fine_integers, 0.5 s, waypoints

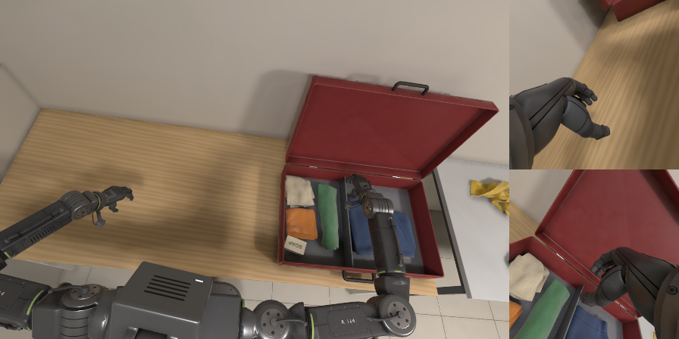R 533 -530 1072, 20 -1 -98, 98 -1 20, 41, tips 13 13 104, 18 66 105, 4 66 105, -11 67 102, -23 68 92. L 419 312 958, 0 0 -100, -82 57 0, 50, tips 12 -8 105, 18 -70 105, 3 -70 105, -11 -71 102, -23 -73 92. Base. Camera 112 -88 1965, 45 -7 -89, 7 -99 12
53279,-53032,107157,21230,21091,2038,4084,1288,1264,10429,1786,6595,10514,360,6619,10530,-1067,6671,10174,-2328,6772,9162,41923,31244,95766,14543,-27830,6,5005,1219,-761,10489,1785,-7022,10542,333,-7030,10505,-1069,-7068,10228,-2334,-7262,9168,0,0,0

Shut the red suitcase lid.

48715,-52591,116199,20163,20109,3941,4093,1278,1217,10447,1786,6566,10512,357,6610,10528,-1069,6639,10172,-2334,6735,9164,41890,31246,95790,14545,-27829,12,4998,1224,-767,10490,1782,-7037,10542,336,-7045,10508,-1066,-7084,10229,-2322,-7196,9170,-1,-10,-2
